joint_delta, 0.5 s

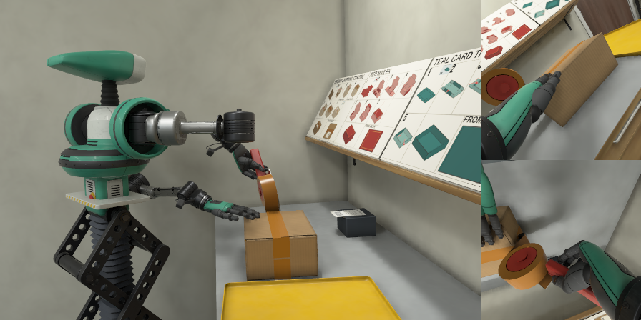R joints 90 56 -94 121 49 -101 -25, 448 -295 245, 25 -91 -33, 37 41 -83, 17, tips 16 29 125, 22 64 127, 4 60 125, -12 52 120, -27 56 109. L joints 31 -6 -83 88 -2 -41 33, 260 -331 70, 18 -37 -91, -38 83 -41, 30, tips 55 -104 74, 27 -144 97, 5 -153 102, -18 -145 97, -40 -123 86. Torso joints 322. Base. Camera -591 -1339 503, 66 74 -14, 74 -67 -6

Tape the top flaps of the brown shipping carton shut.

R502478501478508485494485t492529488i498475490m500496499r500500500 L508493497485523480493485t501501501i500505505m500512512r500503504l500501501 B500500500
